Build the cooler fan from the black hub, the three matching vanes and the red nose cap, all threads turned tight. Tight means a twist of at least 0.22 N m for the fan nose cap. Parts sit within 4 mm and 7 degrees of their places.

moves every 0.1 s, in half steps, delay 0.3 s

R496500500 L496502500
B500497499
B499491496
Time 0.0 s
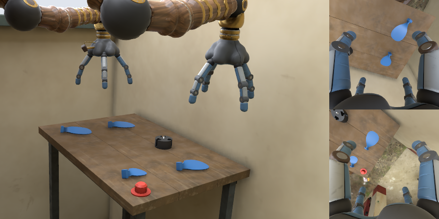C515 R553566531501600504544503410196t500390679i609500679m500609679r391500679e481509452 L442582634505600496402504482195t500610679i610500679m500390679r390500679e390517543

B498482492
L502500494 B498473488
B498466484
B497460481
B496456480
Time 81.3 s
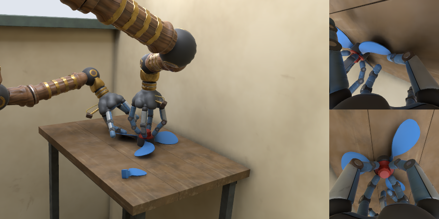C515 R491626607500600500400500507046t500467679i532500679m500533679r467500679e512531508 L470633631564575483427566519031t500525679i646500657m500475679r357500660e351593569

R498502496500406502500e508470508
R498500498500406502500e511440520
R500500498500406500500e511414534
R502500498502406500500e509430524
R500500498502408500500
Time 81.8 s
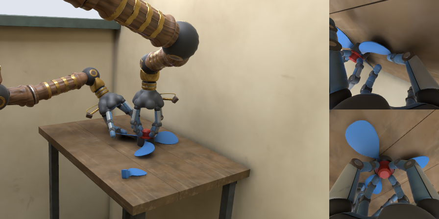C515 R491626607500600499434500425046t500467679i532500679m500533679r467500679e514525510 L470633631564575483427566519031t500525679i646500657m500475679r357500660e351593569

R500500496500430500500
R502500496500466500500e502486504
hold
hold
hold
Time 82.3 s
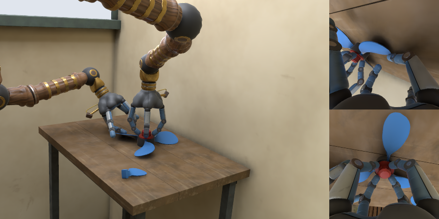C515 R491626607501600500510500401046t500467679i532500679m500533679r467500679e515514515 L470633631564575483427566519031t500525679i646500657m500475679r357500660e351593569

R498500498t500505500i495500500m500496500r504500500
R498500496
R498500496500502500500t500505500i495500500m500495500r504500500
Rt500505500i495500500m500495500r505500500
R500502498500504500500t500505500i495500500m500495500
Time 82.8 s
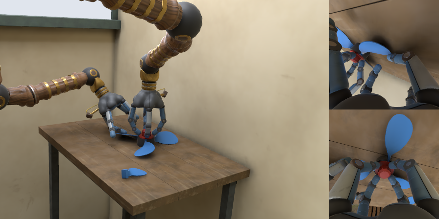C515 R491626607500600500514500401042t500470679i530500679m500531679r469500679e515513516 L470633631564575483427566519031t500525679i646500657m500475679r357500660e351593569

R500502498500510500500t500503500i500499500m500495500r505500500
R498502498500532500500t500499500m500500499r502500500
R498504498500556500500t500507496i489500495m500490495r509500496
R500506498500576500500t500514493i479501490m499481490r517500491e498542482
R500504496500588500500t500519490i473501485m499474486r523499486e499558472
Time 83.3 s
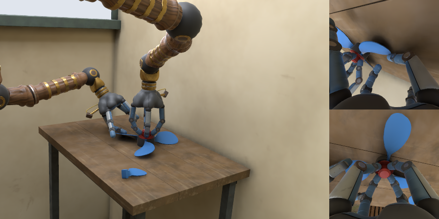C515 R491626607500600500506500400033t500475680i527500680m500527680r474500679e515513515 L470633631564575483427566519031t500525679i646500657m500475679r357500660e351593569

R500502496500594500500t500517491
R500502498500594500500i475500486
R500502498500594500500e498510496
R498502498500596498500
R500502498500598498500e498508494
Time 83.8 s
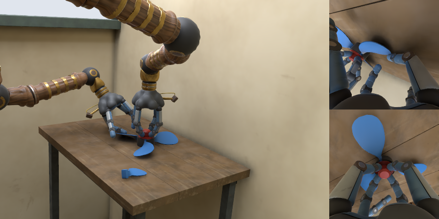C515 R491626607500600499435499424029t500476678i525500678m500525678r476500678e514524511 L470633631564575483427566519031t500525679i646500657m500475679r357500660e351593569

R498502498502598500500
R500502498502598500500e498512494
R500502498500598500500
R500502498500598500500e496512496
R498502498500598500500
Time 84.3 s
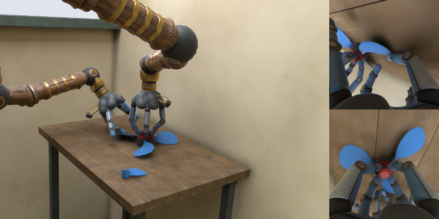C515 R491626607500600500400500506029t500476678i525500678m500525678r476500678e513529509 L470633631564575483427566519031t500525679i646500657m500475679r357500660e351593569

R498504498500598500500
R500506496500598500500e494516494
R500506496500598500500
R500508498500598500500e492518496
R500510498500596498500e492516494
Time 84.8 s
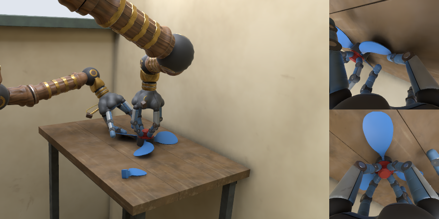C515 R491627607500600500445500584029t500476678i525500678m500525678r476500678e511535507 L470633631564575483427566519031t500525679i646500657m500475679r357500660e351593569

R500510498500590498500e490518496
R500510498500582500500i475504486m497476487r521497488e490518496
R500510498500574500500e492514498
R500510498500562498500i475508487m493477488r521494489
R500508498500552498500i475512487m490477488r520490489 Lt500501501
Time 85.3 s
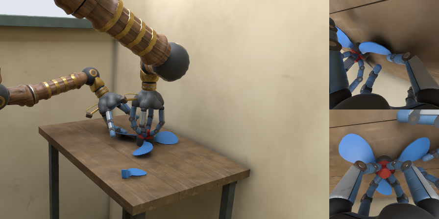C515 R491627607500600500529500596029t500476679i526497679m504525678r477502677e508541505 L470632631564575484427566519030t500525679i646500657m500475679r357500660e351593569

R500508500502534500500t501517491i475515487m486478488r519487490
R502508500502516498500t501517491i475518487m483478488r518485490 Lt500502501
Rt501517491i477519487m482478488r519482489
Rt501517491i477521487r520480488 Lt500503501
R504508500500504500500t501517491m481478488 Lt500504502
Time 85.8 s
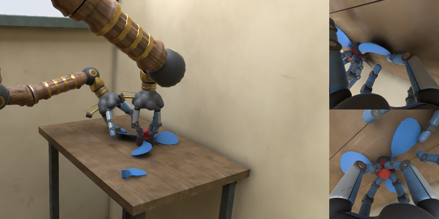C515 R491627606499600500567501574028t500476679i523491678m509523677r478508677e506545504 L470632631564575484427566519029t500523678i646500657m500475679r357500660e351593570

R504508500500518500500t501517491i478521487m480478488
R504508498502538500500t501518490r521480487
R504508498502534498500t502518490m479479488 Lt500505502
R504508498502518498500t502518490
Rt502518490
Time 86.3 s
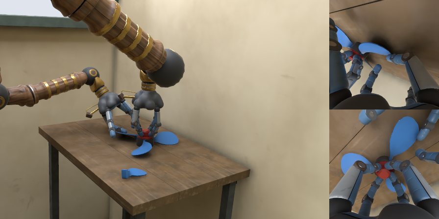C515 R490627607499600499573501569027t500476679i523493678m508522677r477508677e505546505 L470632631564575484427566519029t500523678i646500657m500475679r357500660e351593570

Rt502518490r521478487 Lt500506502
Rt502516491i479515488m484480488r521484488
R504506500502500498500t501507497i491504496m496491496r509496496e508488504 Lt500507502
R504504500502488498500t500499500i500501500m499500500r500499500e510484504
R504504498502478500500i501501500m499501500r499499500
R502502498500474500500t500498500i501501500m498502500r498499500 L498502496498498500500t500505502
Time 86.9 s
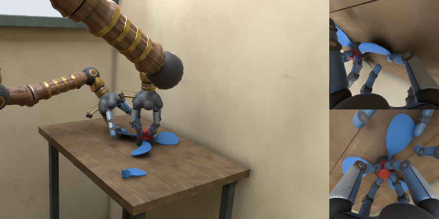C515 R490627607499600500579501562027t500476678i523492677m509522677r477509677e505547504 L470632631564575484428566519029t500524678i646500657m500475679r357500660e351593570

R500500496500472500500t500498500i502501500m499502500r498499500 L502486502
R500498496500472500500t500496500i504501500m499504500r496499500 L506462512t500499500
R500482498500480500500t500490500i512505500m495511501r489495501 L501440522t500496499
R500462498502492498500t500488500i514506500m493514501r487493501 L493424532498502498500t500495499
R506444492506500496500i511506501m494511501r490493501e530472487 L471418543498502492500t500497499e470472569
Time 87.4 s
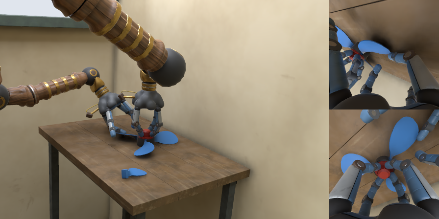C515 R491627607500600500564501577033t500473679i525492678m509525678r475510677e506545504 L470631631564575483427566518036t500530680i646500657m500475679r357500660e351593570

R516432486512506492500m496506501e541474467 L449420553498500488500
R531436475526512487500r497497500e542500431 L437426552498500488500
R545450461541518479500i501501500r499498500e527546391 L439430550498502488500
R557460456549520477500e513562370 L451442541496502490500
R559466456553520477500e506558368 L463458531498500492500
